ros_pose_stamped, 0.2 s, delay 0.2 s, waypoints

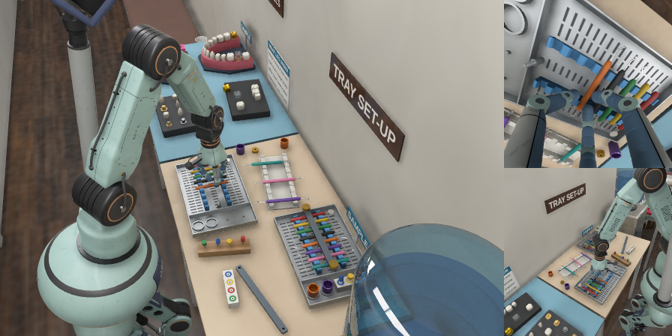R 258 254 50, 1 1 -100, -11 99 1, 20, tips 0 -23 146, 13 8 146, -13 7 146. Base. Camera 212 -934 1168, 10 73 -67, 99 -16 -2
pose: {position: {x: 0.2584, y: 0.2541, z: 0.0502}, orientation: {x: -0.053, y: 0.999, z: 0.003, w: 0.008}}
gripper: {position: 0.0196}
thumb: {thumb_x: 0.0000, thumb_y: -0.0229, thumb_z: 0.1462}
index: {index_x: 0.0134, index_y: 0.0076, index_z: 0.1462}
middle: {middle_x: -0.0132, middle_y: 0.0074, middle_z: 0.1463}
base: {forward: 0.0000, left: 0.0000, turn_left: 0.000}

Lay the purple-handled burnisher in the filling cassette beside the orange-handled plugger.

pose: {position: {x: 0.3330, y: 0.2153, z: 0.0747}, orientation: {x: -0.051, y: 0.999, z: 0.000, w: 0.003}}
gripper: {position: 0.0194}
thumb: {thumb_x: 0.0000, thumb_y: -0.0230, thumb_z: 0.1462}
index: {index_x: 0.0129, index_y: 0.0081, index_z: 0.1463}
middle: {middle_x: -0.0133, middle_y: 0.0072, middle_z: 0.1463}
base: {forward: 0.0000, left: -0.0001, turn_left: 0.000}
